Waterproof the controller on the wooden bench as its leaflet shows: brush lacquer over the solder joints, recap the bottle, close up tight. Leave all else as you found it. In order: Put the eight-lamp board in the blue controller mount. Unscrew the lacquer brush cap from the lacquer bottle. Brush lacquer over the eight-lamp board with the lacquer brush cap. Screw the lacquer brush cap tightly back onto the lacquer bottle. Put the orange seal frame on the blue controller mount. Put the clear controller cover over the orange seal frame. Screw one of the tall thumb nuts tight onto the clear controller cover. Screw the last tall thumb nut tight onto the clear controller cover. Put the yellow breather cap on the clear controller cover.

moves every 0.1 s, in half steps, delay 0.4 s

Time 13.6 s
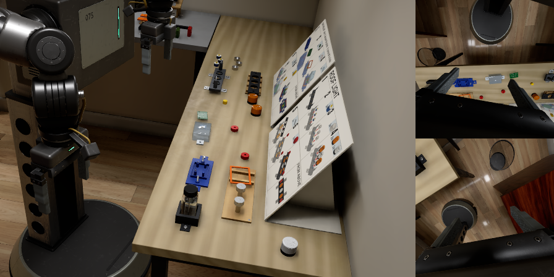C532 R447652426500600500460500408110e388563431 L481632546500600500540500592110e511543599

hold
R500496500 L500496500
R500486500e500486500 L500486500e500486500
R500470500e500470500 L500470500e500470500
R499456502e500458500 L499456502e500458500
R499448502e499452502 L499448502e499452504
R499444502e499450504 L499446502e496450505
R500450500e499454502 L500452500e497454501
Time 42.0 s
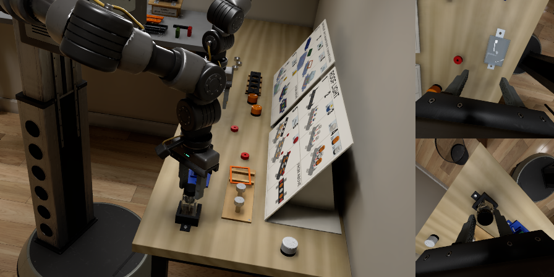C532 R510673460500600500434500575042e463572436 L523673568500600500400500509070e556573608

R500500500500524500500
hold
R499500502500500500482
hold
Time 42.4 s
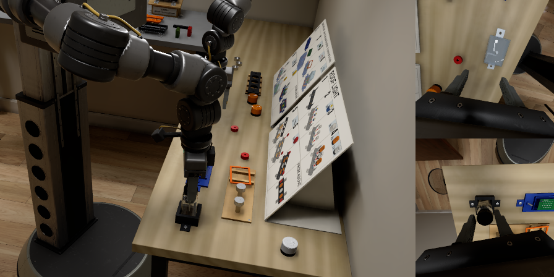C532 R510673460500600500500500600042e462576435 L523673568500600500400500509070e556573608

hold
hold
R500500500500492500500
R500498500500458500500
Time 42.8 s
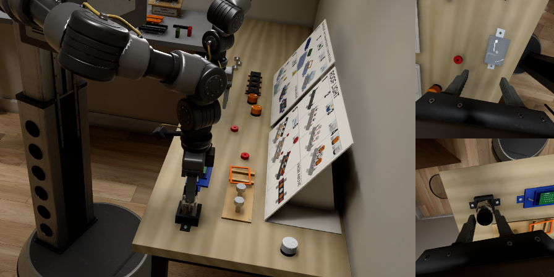C532 R510673460500600500505500600036e462576435 L523673568500600500400500509070e556573608

R500498500500420500500
R500498500500398500500
R500498500500394500500
R500498500500394500500e508478507
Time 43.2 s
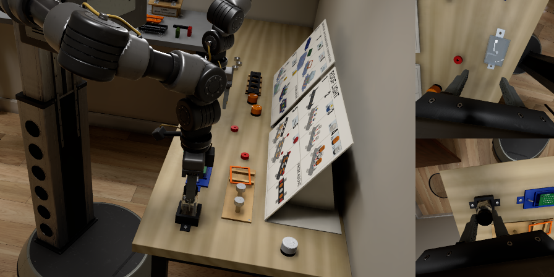C532 R510673460500600500500500600032e462576435 L523673568500600500400500509070e556573608

R500498500500396500500
R500498500500394500500
R500498500500392500500
R500498500500392500500e509474510
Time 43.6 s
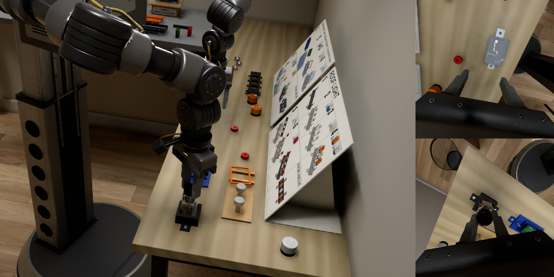C532 R510673460500600500434500575032e463573435 L523673568500600500400500509070e556573608

R500500500500402500500
R500498500500438500500
R500500500500476500500
hold
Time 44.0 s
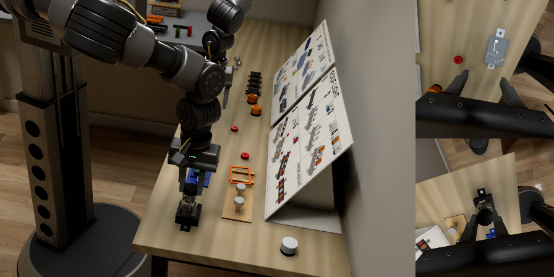C532 R510672460500600500400500509032e464569437 L523673568500600500400500509070e556573608

hold
R500478500
R500454500
R500430500
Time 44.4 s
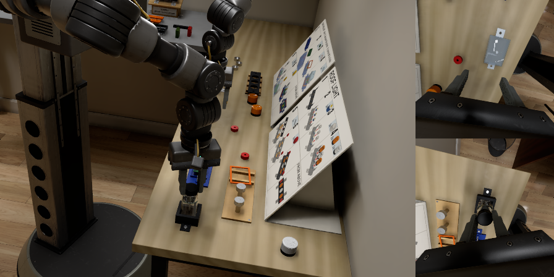C532 R510672460500600500404500472032e466565438 L523673568500600500400500509070e556573608

R499422504
R501422515
R504438536
R509472566
